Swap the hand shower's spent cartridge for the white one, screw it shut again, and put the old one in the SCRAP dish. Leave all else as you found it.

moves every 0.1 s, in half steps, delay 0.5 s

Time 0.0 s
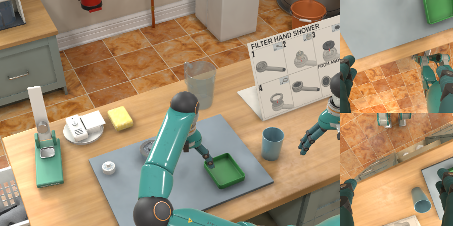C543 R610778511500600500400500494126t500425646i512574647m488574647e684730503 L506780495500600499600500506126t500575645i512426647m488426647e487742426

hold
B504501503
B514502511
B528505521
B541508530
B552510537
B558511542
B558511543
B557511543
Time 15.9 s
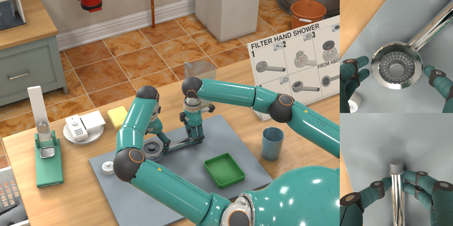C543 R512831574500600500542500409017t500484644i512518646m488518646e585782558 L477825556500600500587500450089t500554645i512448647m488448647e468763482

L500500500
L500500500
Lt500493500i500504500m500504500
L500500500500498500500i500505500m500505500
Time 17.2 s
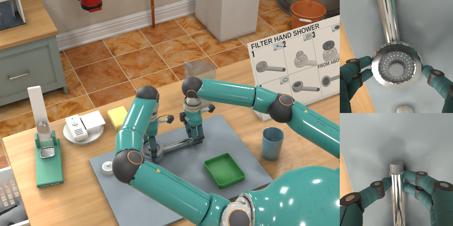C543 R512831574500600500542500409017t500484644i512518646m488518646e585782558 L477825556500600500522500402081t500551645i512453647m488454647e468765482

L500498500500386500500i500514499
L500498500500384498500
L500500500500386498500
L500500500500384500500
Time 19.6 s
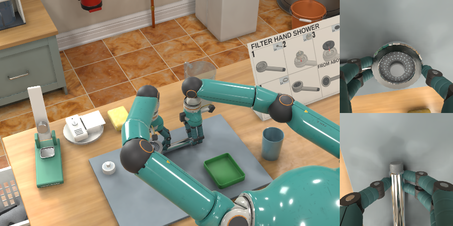C543 R512831574500600500542500409017t500484645i512518646m488518646e585782558 L478825556500600500405500469076t500549645i512455646m488455647e474755483

hold
hold
L500500500500502500500t500486499i500511499m500512499
L500500500500504500500t500495500i500504500m500504500
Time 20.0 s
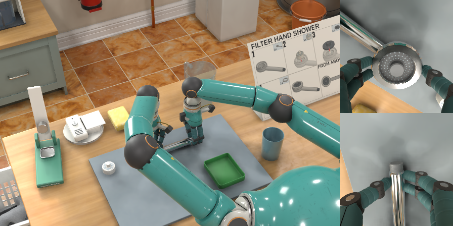C543 R512831574500600500543500409017t500484645i512518646m488518646e585782558 L477825556500600500456500410076t500549645i512455646m488455647e477751483

L500500500500504500500t500501500i500499500m500499500
L500500500500512500500t500502500i500498500m500498500
L500500500500552500500t500503500i500497500m500497500
L500500500500594500500t500504500i500496500m500496500
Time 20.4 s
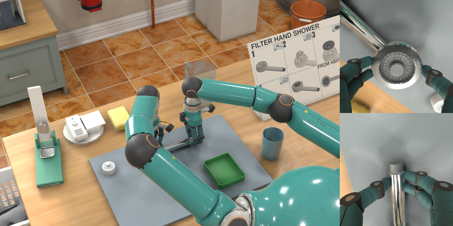C543 R512831574500600500543500409017t500484645i512518646m488518646e585782558 L477825556500600500460500408076t500549645i512455646m488455647e478750483

L500500500500612502500i500494500m500494500e482520496
L500500498500614502500t500501500i500496500
L500500498500616500500m500497500
L500498500500618500500
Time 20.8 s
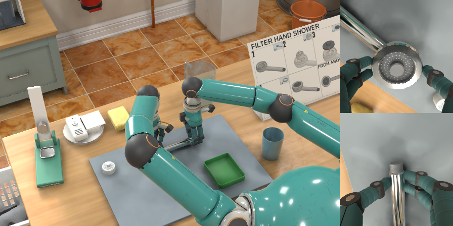C543 R512831574500600500543500409017t500484645i512518646m488518646e585782558 L477824556500600500451500413081t500551645i512453646m488453647e477751483

L500498500500618502500
L500500500500618502500e488516499
L502500500500616500500
L500500500500614500500
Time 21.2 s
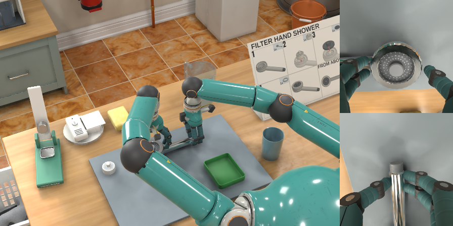C543 R512831574500600500543500409017t500484645i512518646m488518646e585782558 L477824556500600500403500477089t500554645i512448646m488448647e474754482

L500500500500616502500
L500500500500618502500
L500502500500618502500e492514499
L500500500500616500500
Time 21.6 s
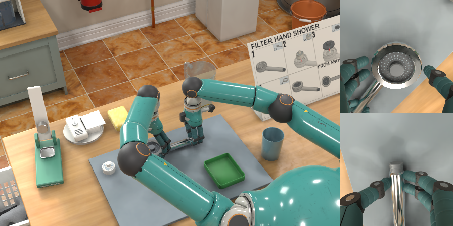C543 R512831574500600500543500409017t500484645i512518646m488518646e585782558 L478824556500600500421500562089t500554645i512448646m488448647e472757482

L500500500500616500500
L500500500500616500500
L500500498500616502500
L500500500500616502500e494512499
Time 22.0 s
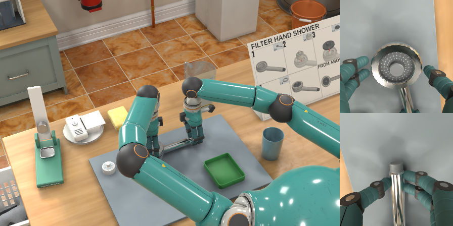C543 R512831574500600500543500409017t500484645i512518646m488518646e585782558 L478824556500600500497500600089t500554645i512448646m488448647e471759482

L500500500500618500500
L498500500500616500500
L500500500500618500500
L500500500500616502500
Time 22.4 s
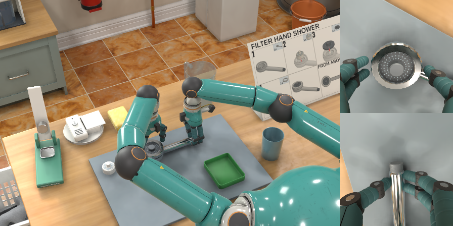C543 R512831574500600500543500409017t500484645i512518646m488518646e585782558 L478824556500600500575500567089t500554645i512448646m488448647e470761482

L500500500500616502500
L500500500500618500500e494510499
L500500500500618500500
L500500500500608500500
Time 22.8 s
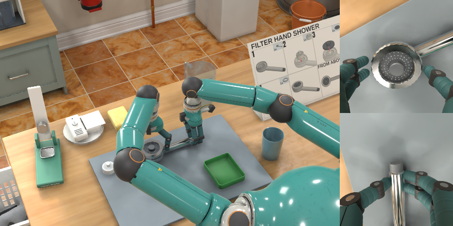C543 R512831574500600500543500409017t500484645i512518646m488518646e585782558 L478824556500600500599500485089t500554645i512448646m488448647e469763482

L500500500500568500500
L500500500500524500500
hold
hold
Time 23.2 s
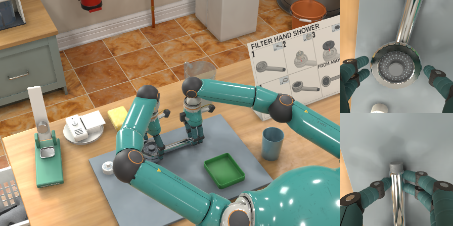C543 R512831574500600500542500409017t500484645i512518646m488518646e585782558 L478824556500600500551500414089t500554645i512448646m488448647e468764482

Lt500494500i500505500m500505500
L500500500500498500500
L500500500500496500500i500505500
L500500500500496500500i500505500m500505500
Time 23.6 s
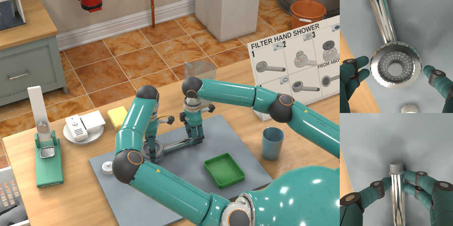C543 R512831574500600500543500409017t500484645i512518646m488518646e585782558 L478824556500600500512500401089t500554645i512448646m488448647e468765482

L500500500500496500500t500503500i500501500m500505500
L500500500500488500500m500500499
L500500500500448500500t500495500i500505500m500503500
L500500500500406500500t500487500i500510500m500509500e500500500
L500500500500388500500t500482499i500514500m500514500
L500500500500384498500
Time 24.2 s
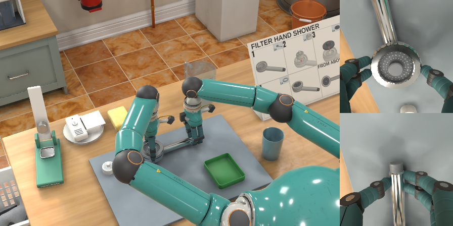C543 R512831574500600500543500409017t500484645i512518646m488518646e585782558 L478824556500600500514500401080t500549645i512452646m488452647e468764482

L500500500500384498500t500482498i500515499m500515499
L500500500500384498500
L500500500500382500500i500514499e502498500
L500500500500384500500
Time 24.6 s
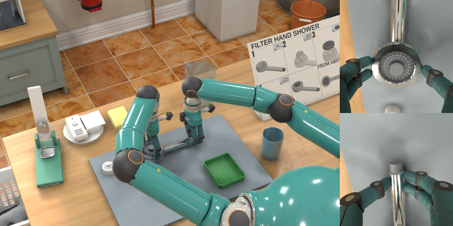C543 R512831574500600500543500410017t500484645i512518646m488518646e585782558 L478824556500600500550500413078t500549645i512454646m488453646e468764482

L500500500500384498500
Rt500528486 L500500500500384498500
L500500500500384498500
L500500502500384498500e502496500
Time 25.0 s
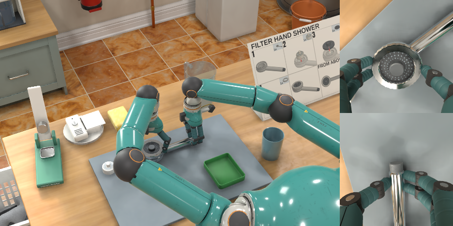C543 R512831574500600500543500410017t500484645i512518646m488518646e585782558 L478824556500600500596500472077t500548645i512455647m488454647e469762482

L500500502500382498500
L500500500502384498500
L500500500502384500500
L500500500500384500500e504494500
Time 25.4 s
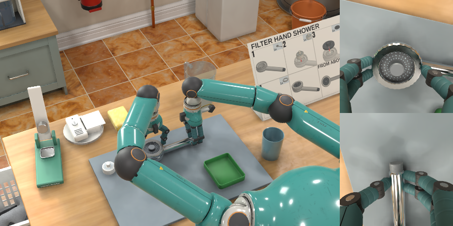C543 R512831574500600500543500410017t500484645i512518646m488518646e585782558 L478824556500600500577500564076t500548645i512455647m488455646e470761482

L500500502500384498500
L500500500502384498500
L500500500502384500500
L500500500500384500500e506490501
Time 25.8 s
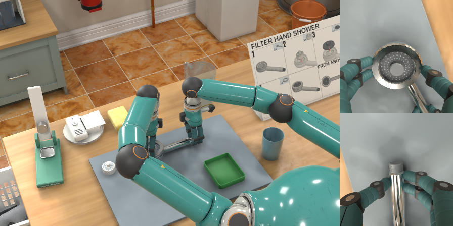C543 R512831574500600500543500409017t500484645i512518646m488518646e585782558 L478824556500600500499500600076t500548645i512455647m488455646e471759482

L500500500500384500500
L498500500500384500500
L500500500500384500500
L500500500500382500500e510488501
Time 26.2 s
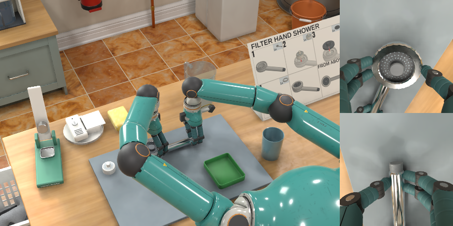C543 R512831574500600500542501409017t500484645i512518646m488518646e585782558 L478824556500600500430500571076t500548645i512455647m488454646e472757482

L500500500500382498500
L500498500500392498500
L500494500500432500500
L500494500
